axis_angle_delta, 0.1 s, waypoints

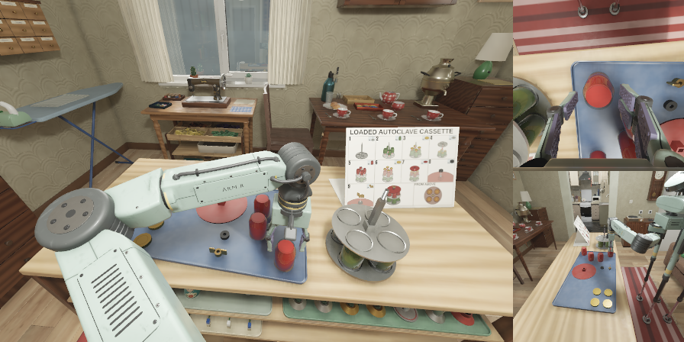R 582 -48 97, 0 0 -100, 9 100 0, 68. Base. Camera 244 6 558, 82 6 -57, 7 -100 0

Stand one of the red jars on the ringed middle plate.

position: 0.0 0.0 -2.3; rotation: -0.24 -0.97 -0.10 0.1
base: 0.0 0.0 0.0
